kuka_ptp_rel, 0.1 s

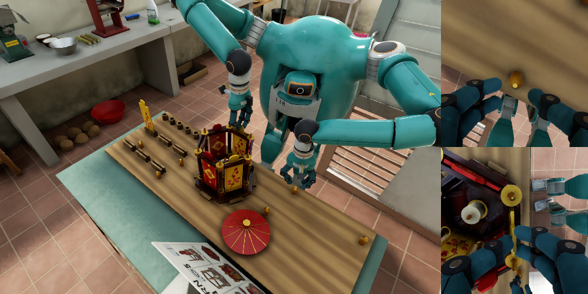R joints 130 58 -110 118 -60 65 79, 365 -110 233, -8 1 -100, -99 14 8, 0, tips 0 -9 145, 12 8 146, -12 7 146. L joints 89 52 -87 116 -97 78 8, 377 128 79, -2 6 -100, 25 -97 -7, 29, tips 0 24 145, 12 -22 146, -12 -22 147. Torso joints 474. Base. Camera 960 189 776, -60 -39 -70, -52 85 -2

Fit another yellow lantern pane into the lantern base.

R: PTP_REL {A1 -0.18, A2 -0.09, A3 -0.09, A4 0.05, A5 -0.23, A6 -0.21, A7 0.11}
R: GRIP(0.4)
L: GRIP(29.2)
